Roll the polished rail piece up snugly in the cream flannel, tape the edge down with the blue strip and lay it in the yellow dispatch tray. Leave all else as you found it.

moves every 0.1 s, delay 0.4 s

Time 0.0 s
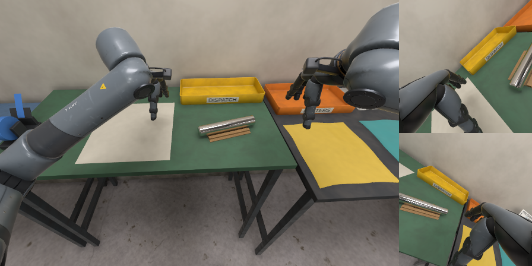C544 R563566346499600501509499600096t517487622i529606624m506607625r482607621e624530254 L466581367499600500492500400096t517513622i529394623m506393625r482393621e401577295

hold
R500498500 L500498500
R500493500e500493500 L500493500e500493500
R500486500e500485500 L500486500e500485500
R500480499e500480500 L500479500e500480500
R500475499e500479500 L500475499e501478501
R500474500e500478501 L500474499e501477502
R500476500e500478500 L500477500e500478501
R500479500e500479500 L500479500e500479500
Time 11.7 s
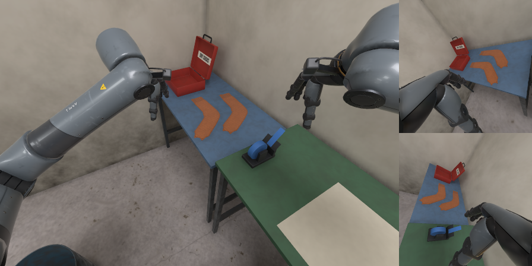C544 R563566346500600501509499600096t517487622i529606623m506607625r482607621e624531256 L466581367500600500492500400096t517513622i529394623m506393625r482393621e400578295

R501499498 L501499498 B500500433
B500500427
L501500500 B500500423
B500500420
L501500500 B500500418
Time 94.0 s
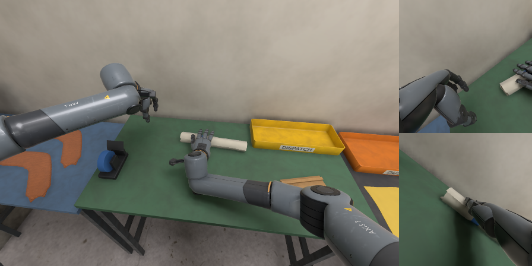C544 R500653379506594535518465592029t558603574i533643596m506653602r478644597e567595292 L451606387500600500490500401032t517487624i527420625m506456575r487460566e391558292

R522466517488500503500e513479510
R520469516489500502500t501500500
R516475513491500502500t497501500
R510484508494500501500t497501500
R504493503t501500500
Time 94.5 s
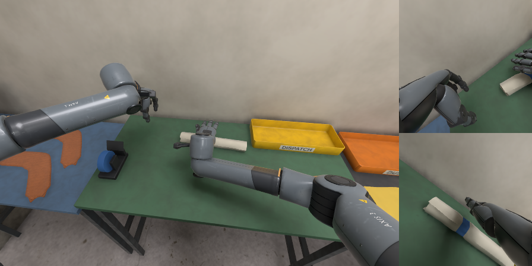C544 R505639383505597524519476595027t558603574i533641599m506653602r478644597e573589296 L451606387500600500490500401032t517487624i527420625m506456575r487460566e391558291

Rt501500500
hold
Ri500501498
Rt503498501i500499501
Rt518481512i499490510m500493507r501489510
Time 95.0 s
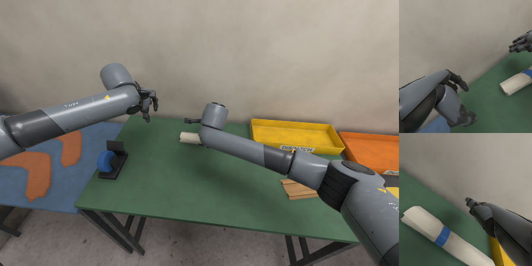C544 R512629388502600510520490598026t557604574i533640600m506653602r478644597e576582299 L451606387500600500490500401032t517487624i527420625m506456575r487460566e391558291

Rt521452530i498481515m500478516r505448523
Rt499424544i497472518m500468519r508408502
Rt457409540i498480512m500467515r507411464
Rt445427522i499487506m500474507r504447448
Rt453455504m500485503
Rt477479497
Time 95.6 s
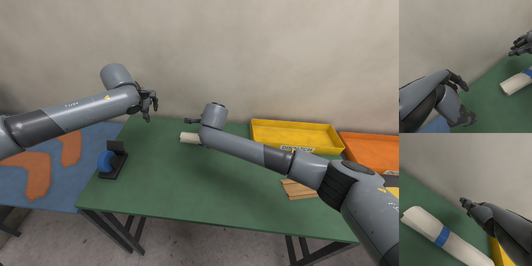C544 R512628388502599510520490597030t569595579i532634607m506649606r479638603e576582299 L451606387500600500490500401032t517487624i527420625m506456575r487460566e391558291

Rt489491497
hold
hold
Rt499500500
hold
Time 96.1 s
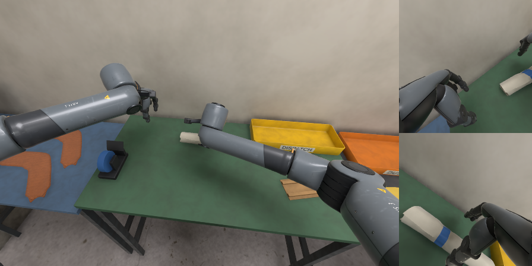C544 R512629388502599510520490597096t522491623i529603624m506607624r487540568e576582299 L451606387500600500490500401032t517487624i527420625m506456575r487460566e391558291

hold
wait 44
R503508497t500504501i500498500m500495500
R505515495t499507502m500497500
R505516496i500497500m500494500
R503512498500499500500t500507501i500502499m500499500
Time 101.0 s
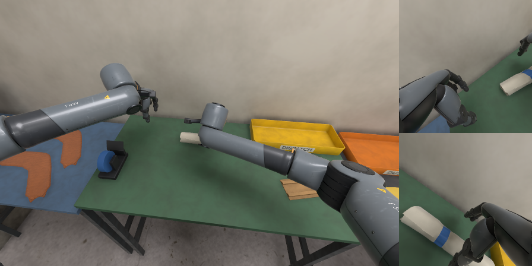C544 R512629388502599510520490597096t517487622i529604624m506607624r487540567e576582299 L451606387500600500490500401032t517487624i527420625m506456575r487460566e391558291

R501510499t500511502i500501500m500496501r500500498
R501508499t500505500i500501498m500496500r500500499
R500507499m500495500
R500508500t500500499i500497499m500496500r500500501
R500508500t500502499i500497499m500495500
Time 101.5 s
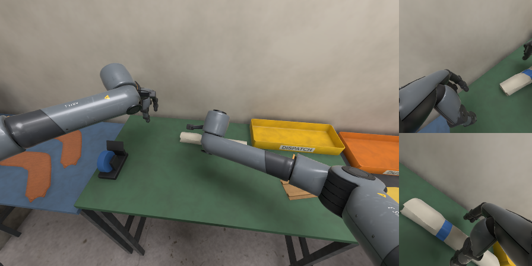C544 R514635387502599510519490598089t517494624i528597626m506602624r487540567e577584297 L451606387500600500490500401032t517487624i527420625m506456575r487460566e391558291

R500508500t500504500i500495500m500495500
R500508500t500504500i500495500m500495500
R500508499t500505500i499494500m500495500
R499507499i499494500m500495500
R500505500t500503500m500495500
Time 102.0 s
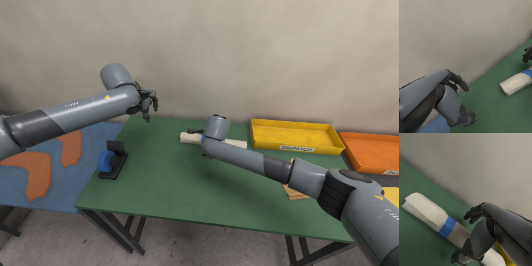C544 R514639387502599510519490598078t517501624i528595625m506596625r487540567e576586296 L451606387500600500490500401032t517487624i527420625m506456575r487460566e391558291

Rt500505500m500498500
R500501500t500501500m500498500
R500500500t500502500i500497500m500497500
Rt500505500i499495500m500495500
Rt500505500i499495500m500495500
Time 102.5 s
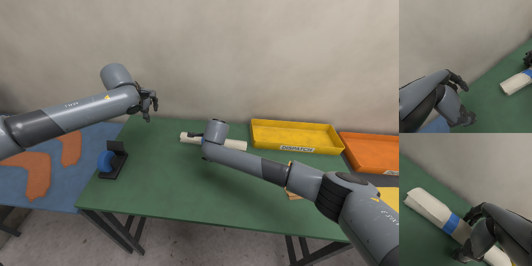C544 R514643386502599510519490598065t517506623i527587625m506588625r487540567e575588295 L451606387500600500490500401032t517487624i527420625m506456575r487460566e391558291

Ri500495500m500495500
Rt500504500i500495500m500495500
Rt500504500i500495500m500495500
Rt500504500i500495500m500495500
Rt500504500i500495500m500495500
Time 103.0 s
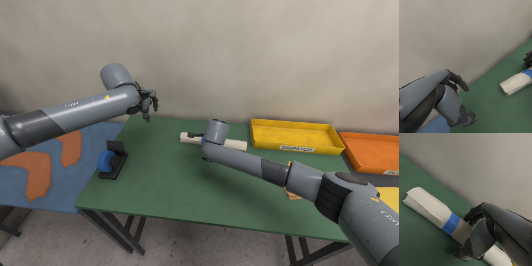C544 R514643386502599510519490598054t517512624i527582625m506583625r487540567e575588295 L451606387500600500490500401032t517487624i527420625m506456575r487460566e391558291

Rt500504500i500495500m500495500
Rt500504500i500495500m500495500
Rt500504500i500495500m500495500
Rt500504500i500495500m500494500
Rt500505500i499494500
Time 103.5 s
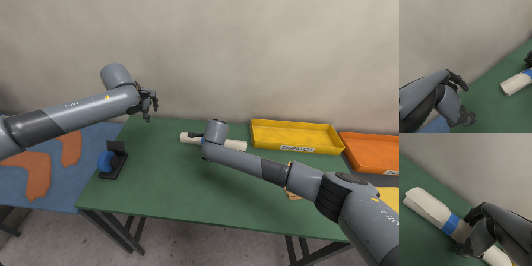C544 R514643387502599510519490598042t517517624i526576625m506576625r487540567e575588295 L451606387500600500490500401032t517487624i527420625m506456575r487460566e391558291

Rt500501500i499493500m500493499
Ri500496500m500498499
Rt500510499i500495499m500494498r500500499
Rt501519497i499492498m500492497r500500497
Rt502524495i499489497m500489496
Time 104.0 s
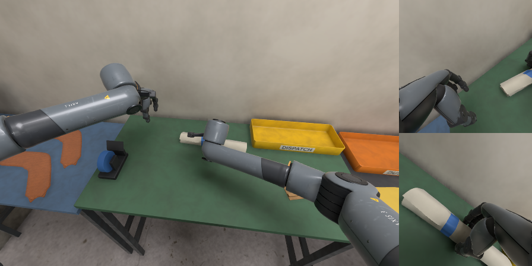C544 R514643387502599510519490598038t517517624i526572625m506571626r487540567e575588295 L451606387500600500490500401032t517487624i527420625m506456575r487460566e391558291

Rr500500497
Rr500500497
Rr500500497
Rr500500497
Rr500500497
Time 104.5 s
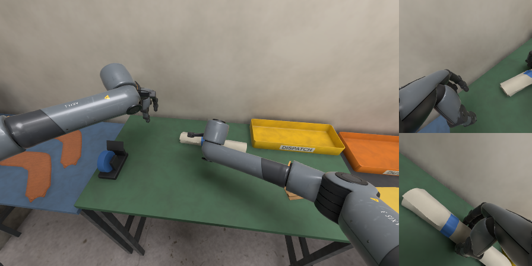C544 R514643387502599510519490598037t517517624i526570625m506570625r487540564e575588296 L451606387500600500490500401032t517487624i527420625m506456575r487460566e391558291

R500500500
R500494500r500501497e503495502
R500485500e505492503
R500468502e506488505
R500452503r500501499e507483507
R501445504e506479509
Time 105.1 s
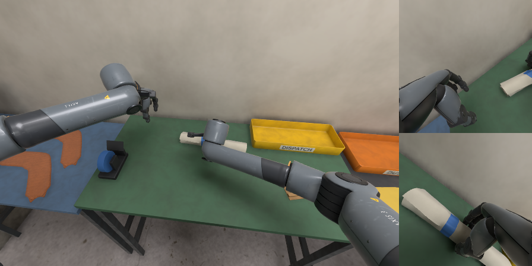C544 R514643387502599510519490598037t517517624i526570625m506570625r487540559e575588296 L451606387500600500490500401032t517487624i527420625m506456575r487460566e391558291

R500446504r500501499e504479509
R500454504e502482507
R500464503t500513497i500496499m500491498e501486505
R500481501t500505499i500497500m500496500e500492503
R501495500t498489504i500504502m500504503r500498511
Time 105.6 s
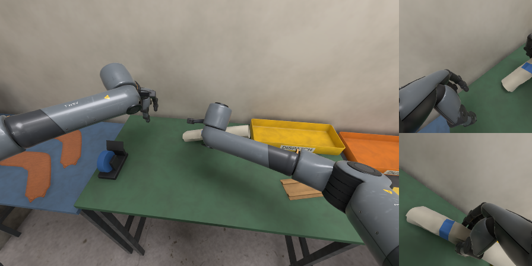C544 R514625388502599510519490598034t517518624i525568625m506570625r487542557e578580298 L451606387500600500490500401032t517487624i527420625m506456575r487460566e391558291

Rt499493504i500501502m500500503
Rt499495503i500500501m500499502
Rt500503501i500496500
Rt500505500i500495500m500495500
Rt500505500m500495500
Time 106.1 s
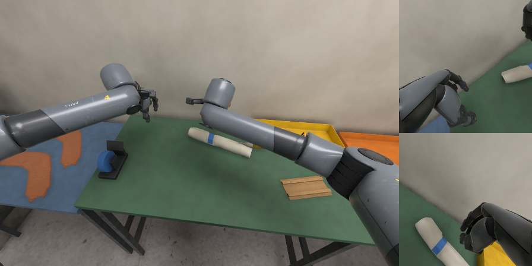C544 R514610389502599510519490598002t518539620i525558623m506558622r486542556e579574301 L451606387500600500490500401032t517487624i527420625m506456575r487460566e391558291

Rt500505500i500496500m500495500
Rt500504500i500495500m500496500
R500501500500501500500t500494500i501507500m500509500
R501505499500502500500t500490500i501511500m500512500
R502509498500503500500t500495500i501506500m500506500
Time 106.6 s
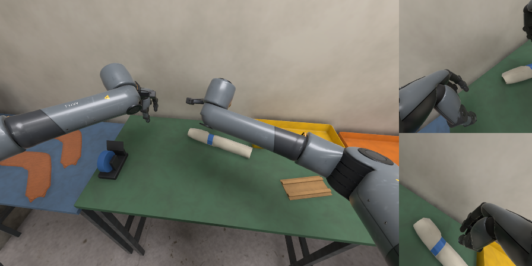C544 R515610389502599510519490598003t517536623i524557625m506555625r487541567e579574301 L451606387500600500490500401032t517487624i527420625m506456575r487460566e391558291

R503513498499504500500t500494500i501506500m500506500
R503514498499505500500
R503515498499505500500t500491500i501509500m500509500
R503515498500505501500t500497500i500503500m500503500
R503514498500505501500t500493500i501507500m500507500
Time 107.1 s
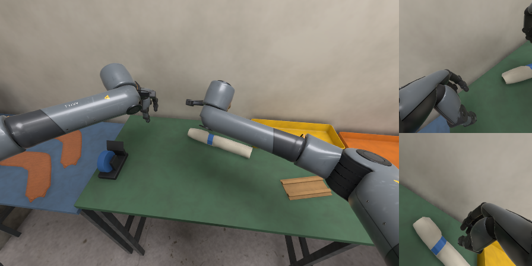C544 R515612389502599510522490597015t517531624i525563625m506562625r487541567e579575301 L451606387500600500490500401032t517487624i527420625m506456575r487460566e391558291

R503514498499505500500t500497500i500503500m500503500
R503514498499505500500t500492500i501508500m500508500
R503515498500505500500t500497500i500502500m500502500
R503514498500505500500t500492500i501507500m500507500
R502514498499504500500t500497500i500502500m500503500
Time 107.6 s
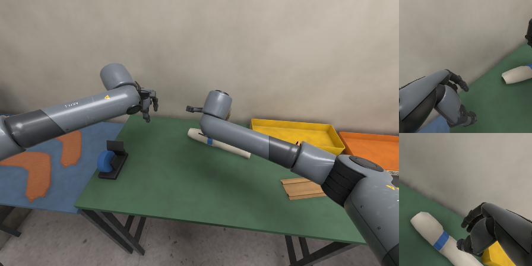C544 R517620388502600508531492595027t517525624i526569625m506569625r487541567e577579300 L451606387500600500490500401032t517487624i527420625m506456575r487460566e391558291

R502514499500504500500t500492500i501508500m500508500
R502515499500503500500t500497500i500502500m500502500e498503499
R501516499t500493500i501507500m500507500e499502499
R501516500t500493500i501506500m500506500
R500517499t500494500
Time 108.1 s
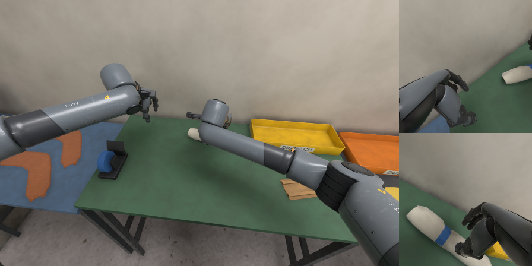C544 R518628387503600507539493592044t517517624i526577625m506577625r487541567e575583299 L451606387500600500490500401032t517487624i527420625m506456575r487460566e391558291

R500517499t500498500i500502500m500502500
R500517500
R499514500t500503500i500499500m500499500
R500512500t500508500i500497500m500496499r500500498
R500508500t500503500i500496500m500496500r500499500
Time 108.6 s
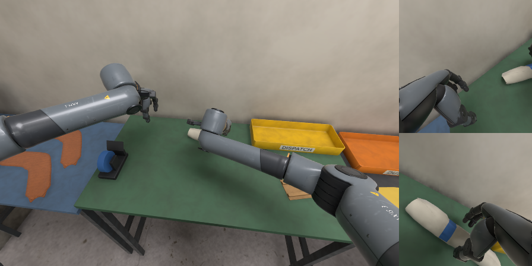C544 R519636386503600506541493591061t517508624i527586625m506586625r487541567e574585298 L451606387500600500490500401032t517487624i527420625m506456575r487460566e391558291

R500504500t500506500m500497500r500500499
R500502499t500499500r500500501
hold
R500500500
Rt500502500i500497500m500497500
